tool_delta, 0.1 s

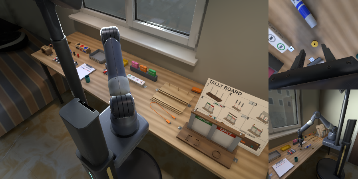R -190 929 1100, 0 100 -1, -87 0 -50, 51. Base. Camera 1792, -3 71 71, 100 4 0

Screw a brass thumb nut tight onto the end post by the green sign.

R489503525500499501500 B500500500
